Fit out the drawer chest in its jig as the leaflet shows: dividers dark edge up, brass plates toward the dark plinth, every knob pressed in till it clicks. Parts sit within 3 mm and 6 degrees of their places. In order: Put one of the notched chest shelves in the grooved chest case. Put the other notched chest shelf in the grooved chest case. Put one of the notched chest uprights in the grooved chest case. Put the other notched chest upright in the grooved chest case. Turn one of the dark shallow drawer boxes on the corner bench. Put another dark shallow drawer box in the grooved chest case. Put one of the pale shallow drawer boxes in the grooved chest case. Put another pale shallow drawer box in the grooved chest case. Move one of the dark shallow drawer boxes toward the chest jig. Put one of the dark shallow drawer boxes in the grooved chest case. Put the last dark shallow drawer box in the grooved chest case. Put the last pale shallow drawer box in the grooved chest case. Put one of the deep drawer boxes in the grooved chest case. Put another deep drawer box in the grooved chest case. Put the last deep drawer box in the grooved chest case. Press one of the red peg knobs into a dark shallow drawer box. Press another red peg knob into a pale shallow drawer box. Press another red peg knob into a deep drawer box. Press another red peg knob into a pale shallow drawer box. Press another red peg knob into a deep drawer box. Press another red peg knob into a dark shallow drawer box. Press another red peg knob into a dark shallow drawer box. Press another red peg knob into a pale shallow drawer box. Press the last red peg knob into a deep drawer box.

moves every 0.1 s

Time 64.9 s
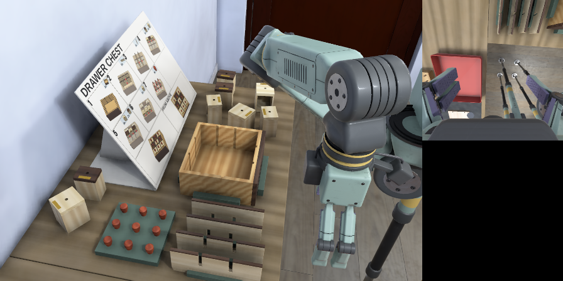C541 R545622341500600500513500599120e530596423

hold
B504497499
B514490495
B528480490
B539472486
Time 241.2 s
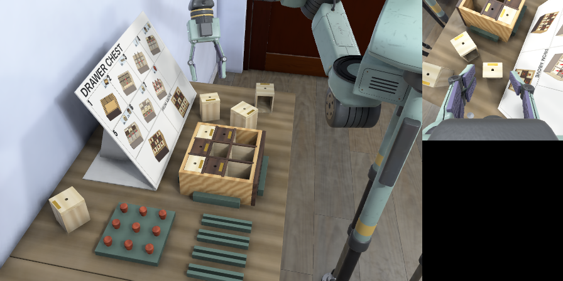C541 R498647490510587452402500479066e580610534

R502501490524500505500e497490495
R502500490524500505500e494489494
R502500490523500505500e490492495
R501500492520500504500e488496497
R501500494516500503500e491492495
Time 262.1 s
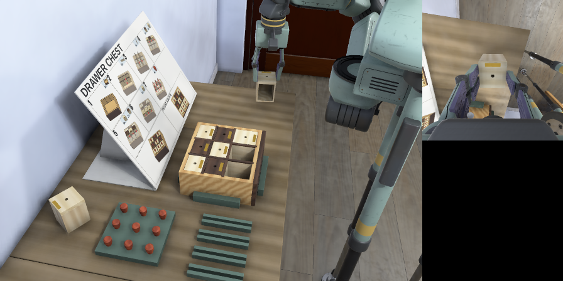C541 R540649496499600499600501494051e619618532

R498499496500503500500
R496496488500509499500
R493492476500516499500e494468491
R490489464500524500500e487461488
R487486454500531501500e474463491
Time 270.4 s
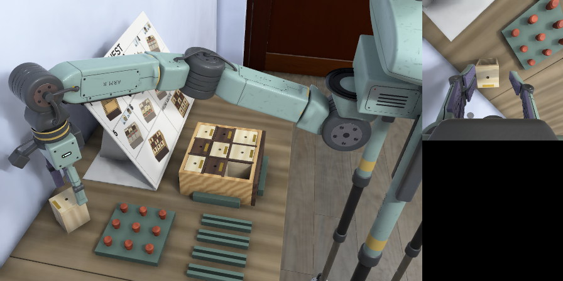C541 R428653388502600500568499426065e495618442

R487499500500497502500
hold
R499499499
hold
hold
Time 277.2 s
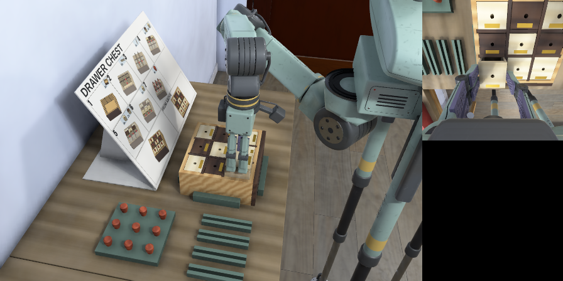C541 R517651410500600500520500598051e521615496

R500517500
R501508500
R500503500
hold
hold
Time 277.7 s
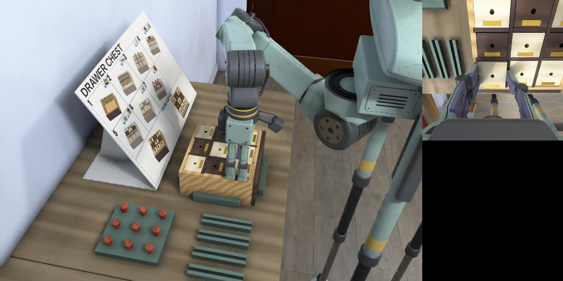C541 R517656410500600500520500598051e520618497

R500500500500500500515
R500500500500500501508
hold
R500500500500500500500
R498497498
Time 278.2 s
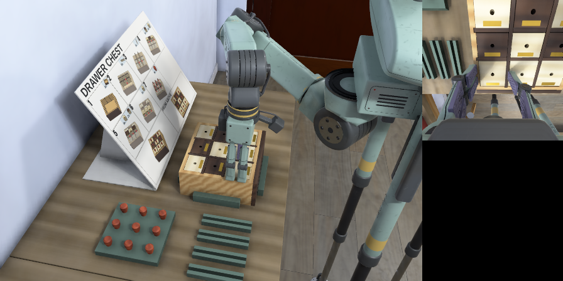C541 R517656410500600500520500598059e520618497

R493490496
R481488490500500500470
R467491483
R457497477e481493475
R452499474
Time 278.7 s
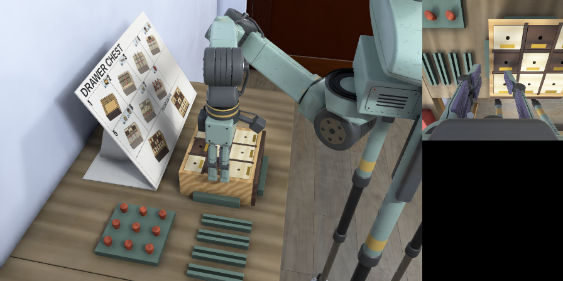C541 R505652403501600500520500598041e514615489

R451503474
R449508474
R454515476
R460521479
R469522484
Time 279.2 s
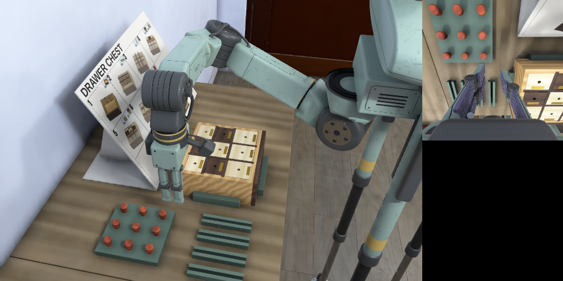C541 R481657390501600500520499598029e504617475

R479517489
R489510494
hold
hold
hold
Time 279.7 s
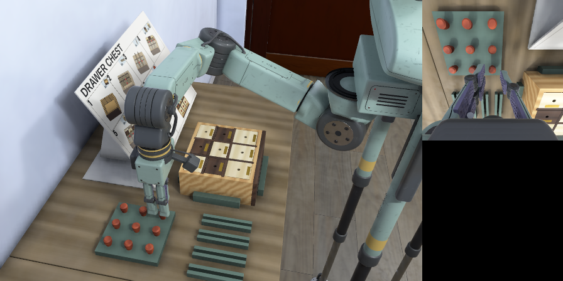C541 R475662387500600500520500598029e502619472

R500509499
R500518499
R500520500
R500517501
R500509500
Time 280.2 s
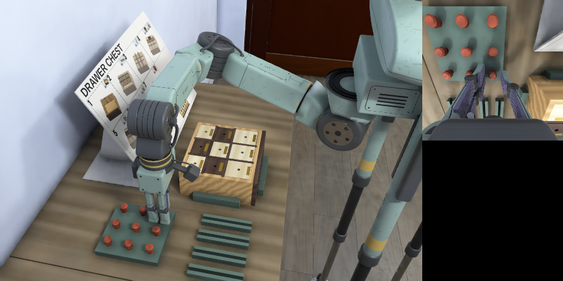C541 R475669387500600500520500598029e501623473

hold
hold
R500500500500499500478
hold
R500500500500500500500
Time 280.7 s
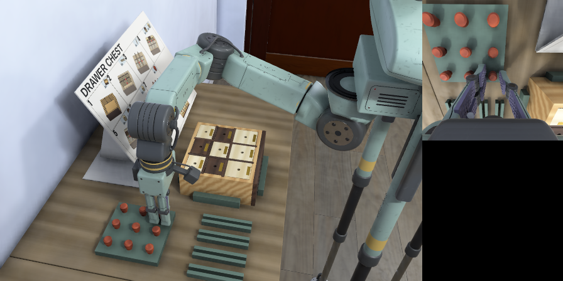C541 R475670387500600500519500598022e501623473

hold
hold
hold
hold
hold
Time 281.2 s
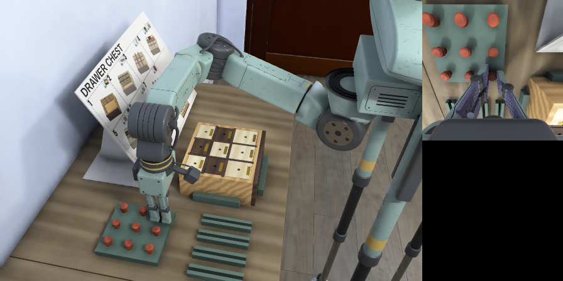C541 R475670387500600500519500598015e501623473

R500498500
R500489500
R500479500
R500476500
R500479500
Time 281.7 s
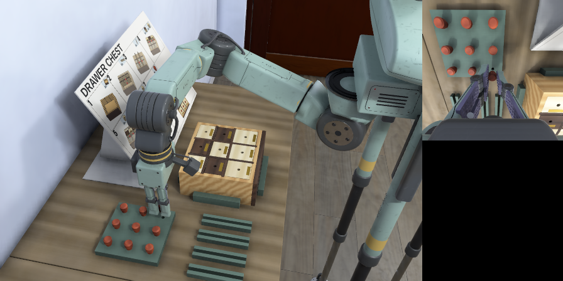C541 R475663387500600500519500598014e502620472

R500488500
hold
hold
hold
hold
R505496508
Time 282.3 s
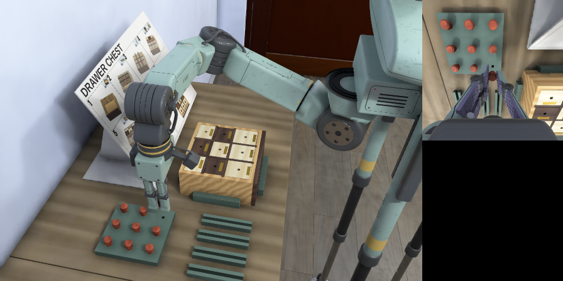C541 R475660387500600500519500598014e502618471

R511490517
R518482528
R524478537
R528481544
R530486547e532498541
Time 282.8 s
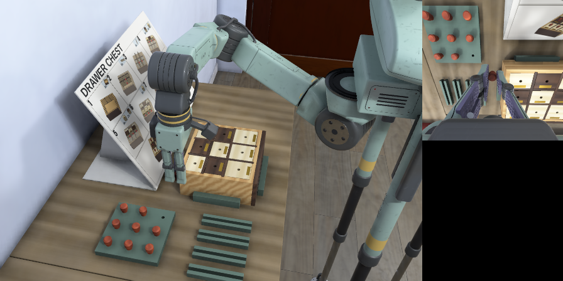C541 R485652402499600499519501598014e511616486

R531492549e543490544
R531497549e546493542
R532499550e547502541
R532500550e555500539
R530501547e556499533
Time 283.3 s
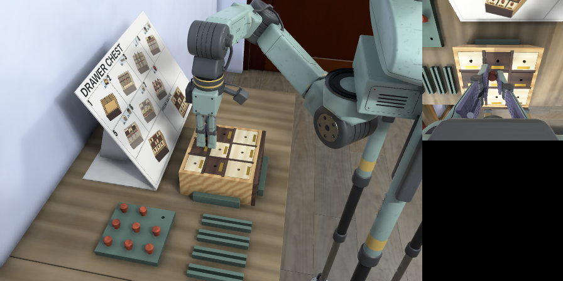C541 R501650428499600499519501598014e535615508

R527502542e557495526
R519505530e543498518
R511506517e524501509
R505505507
hold
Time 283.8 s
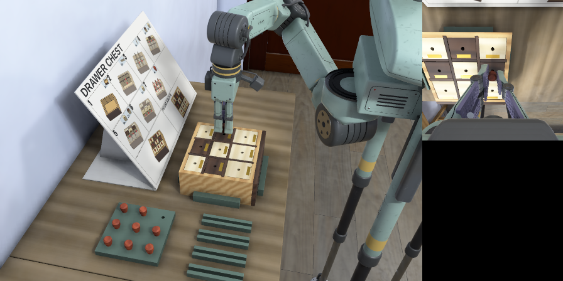C541 R510652441500600500519500598014e554615517

R500500500
hold
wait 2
R500503500
R500507500
R499509500
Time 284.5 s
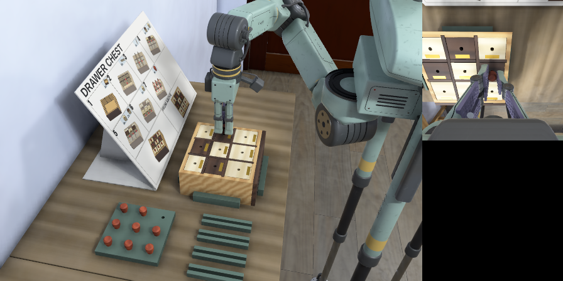C541 R510653441500600500519500598014e553616517

R499509500
hold
hold
R500499500
R500496500
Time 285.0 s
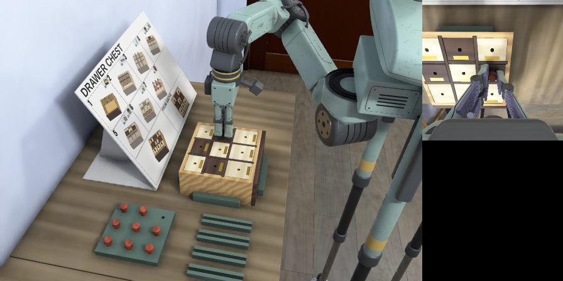C541 R509655441500600500519500598014e553617517

R500496500
R500497500
hold
hold
R500503500
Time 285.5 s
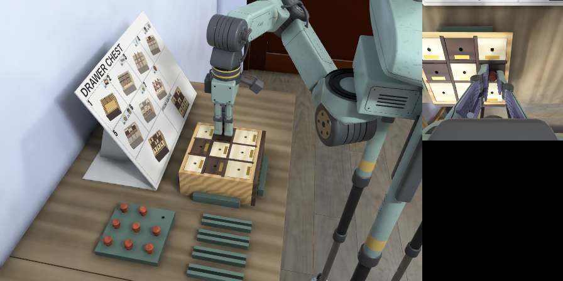C541 R509654441500600500519500598014e553616517

R500505500500500500514
R500504500500500500512
hold
hold
R500498500
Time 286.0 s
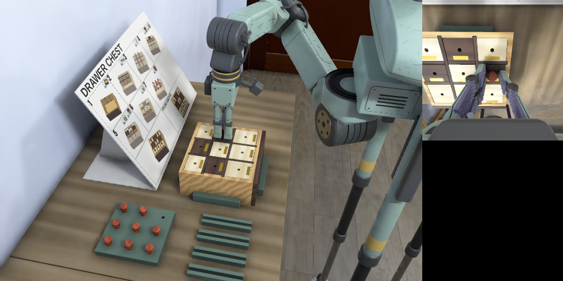C541 R509655441500600500519500598026e553617517

R499488499
R496479495
R482482479
R467492463500500500506e460476473
R459502453
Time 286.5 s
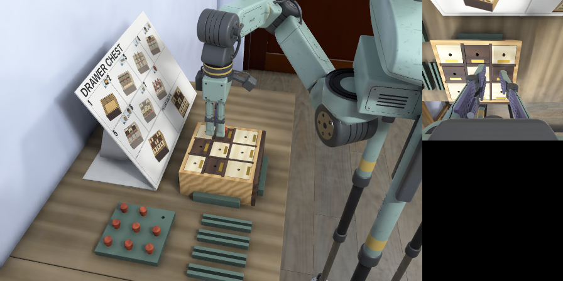C541 R503649434500600500519500598027e544610511

R457506451
R456509450500500501497e447496459
R456510451e446509458
R457513451e450513457
R459517453e459509457
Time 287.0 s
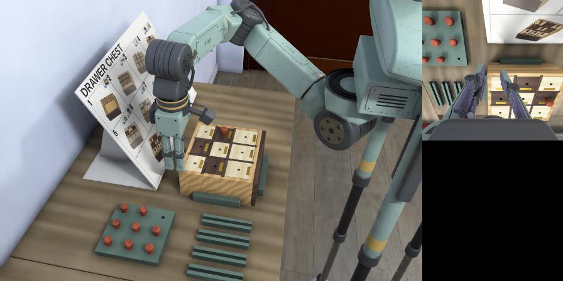C541 R480653408501600500519499598029e517609489

R461520455
R464522460
R473518470
R483512482
R492505492
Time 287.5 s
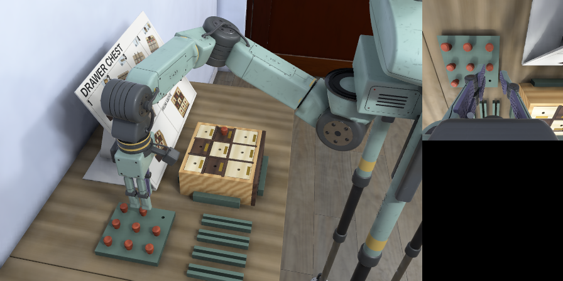C541 R465662390500600501519499598029e504612470

R497502497
hold
R500501500
hold
hold
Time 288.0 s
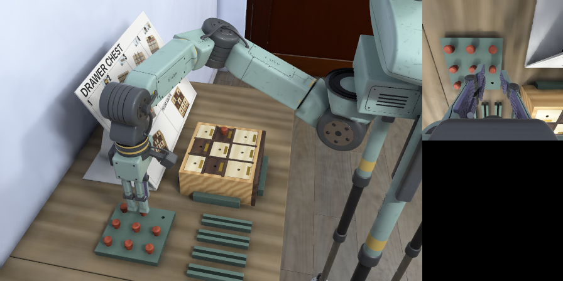C541 R464662389500600500519500598029e503613470

hold
hold
R499500501
hold
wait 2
R501510499
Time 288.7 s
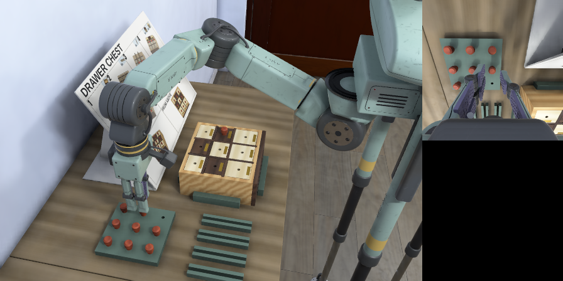C541 R464662390500600500519500598029e503613470

R501518499
R500521500500500499500
R500517500
R501510500
hold
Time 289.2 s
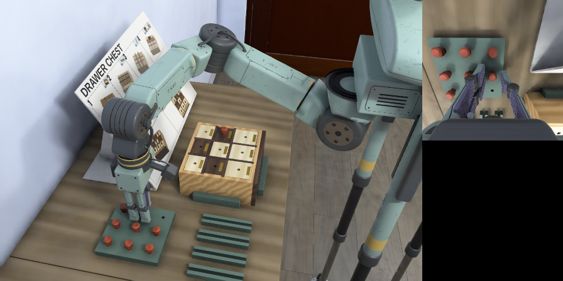C541 R464670389500600500519500598029e502617471

hold
R499499500500500500479
hold
hold
hold
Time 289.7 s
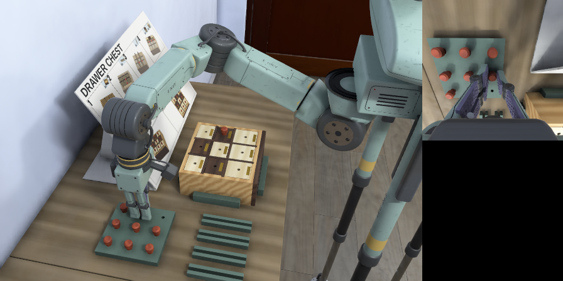C541 R464670389500600500519500598015e502617471

hold
hold
hold
hold
R500498500
